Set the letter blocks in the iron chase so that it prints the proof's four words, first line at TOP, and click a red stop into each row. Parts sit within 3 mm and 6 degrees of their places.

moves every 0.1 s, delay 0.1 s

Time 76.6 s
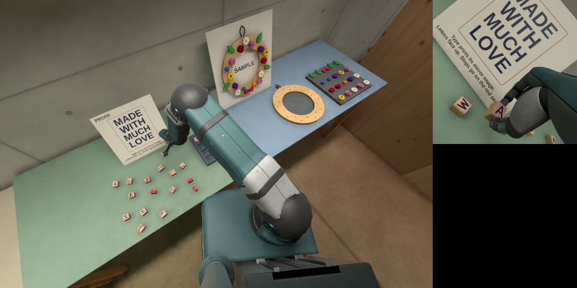C561 R437714375496600508429492570013t515527624i515564625m506545563e485583326

R553500527503507498500
R554500524504508498500
R555500522503508498500
R555501519503508498500
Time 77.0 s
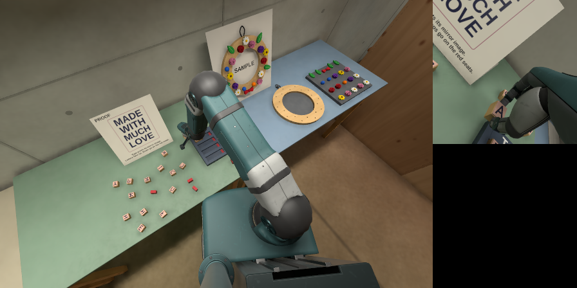C561 R460714386500599513438489577013t515527624i515564625m506545563e496581334

R550502515503507498500
R542504512502506498500
R528508508501504499500
R516511504501502499500
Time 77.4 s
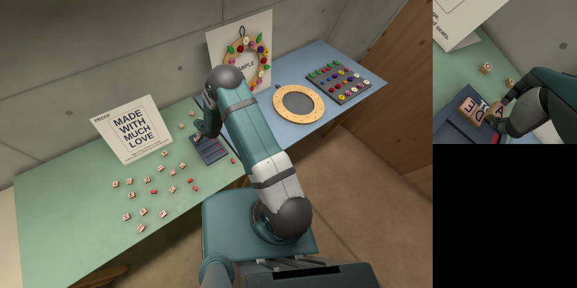C561 R479715392503599516445488583013t515527624i515564625m506545563e506581340

R507508502
hold
R501500500
hold
R500501500
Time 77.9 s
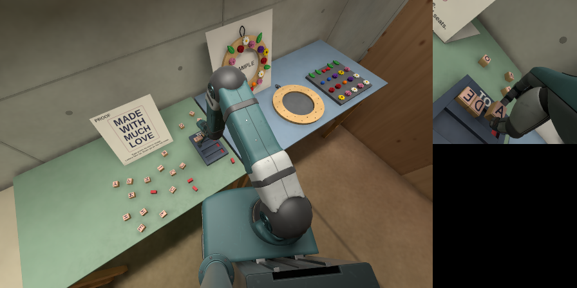C561 R482718393504598517446488583013t515527624i515564625m506545563e507584342

R501505501500501501500
R501509502499502501500
R501510502
R500509500
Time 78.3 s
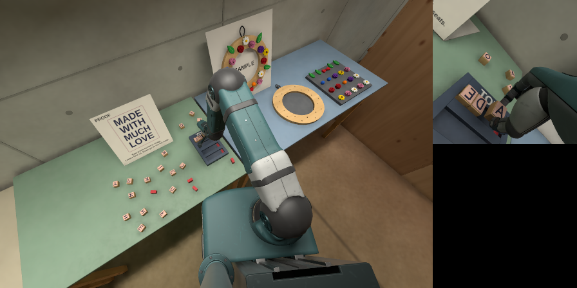C561 R482720393504599516447488584013t515527624i515564625m506545563e507586343

R500506499
R500504499
R500502499
R501501498
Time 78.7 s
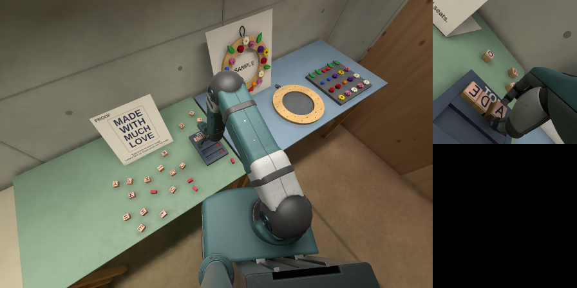C561 R482723393504599516448488584013t515527624i515564625m506545563e507588343

R500502499497500499500
R499503501493500497500
R498505501492500497500
R497505501493500497500
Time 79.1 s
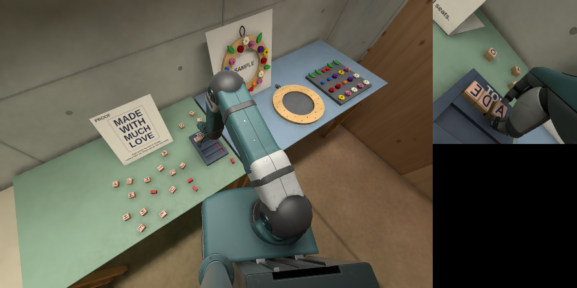C561 R482724393506599510447495585013t515528624i515565625m506545563e507588343

R497504500
R498502499499500500500
R499501499
hold
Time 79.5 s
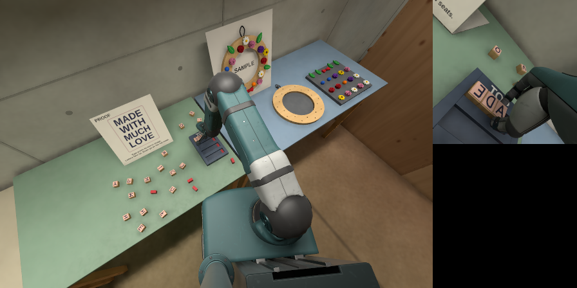C561 R481725393508600505447500585013t515528624i515565625m506545563e506589343

hold
Rt501509498i502491498
R500499499t500503499i500497499
Rt500499500i500501500
R501500500t500497500i500503500
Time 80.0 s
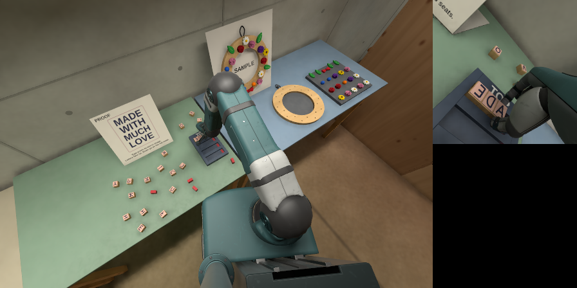C561 R481725392508600505447500585013t515527624i515566625m506545563e506589343

Rt500497500
hold
R500499500t500495500i500504500m500500501
R498494500t501495500i500504500m500499505
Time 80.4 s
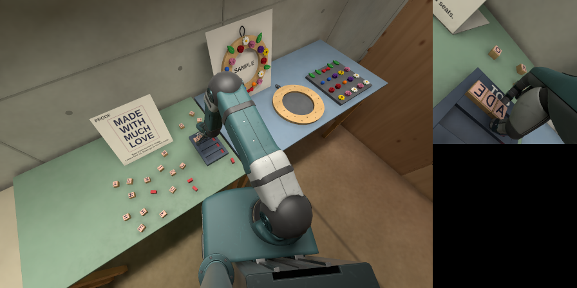C561 R481725392508600505447500585017t514524624i515569625m506545563e506589343

R495488498500499500500i500504500m500498507
R485488494501495499500m500499508
R473490489502490498500m500500506
R460495482503486497500i500501500
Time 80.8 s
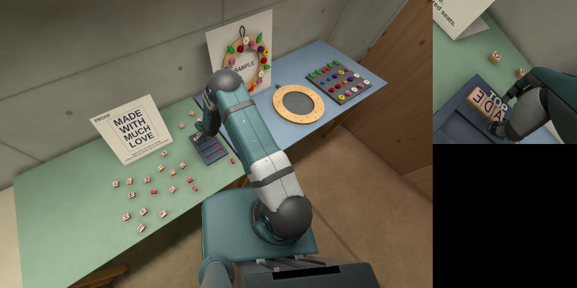C561 R478722391508599506444499583023t515520624i515573625m506543570e505586341

R451498477503483497500m500500502
R447500473504482497500
R447500469505481497500
R448500466505481498500
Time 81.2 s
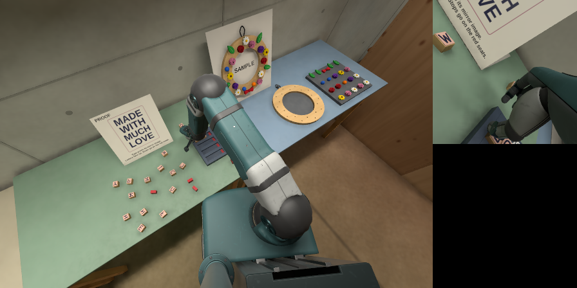C561 R459720383510599514426499567024t515520624i515574625m506543574e494585335

R450500463504482498500
R451500461505482498500
R453500459505481498500
R454500456505481498500
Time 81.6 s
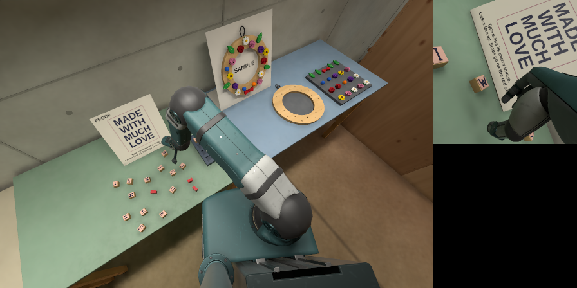C561 R438720368509597524410498544024t515520624i515574625m506543574e482586325

R456500454505482499500
R459500452505482500500
R461500450505482499500
R463500448505482499500
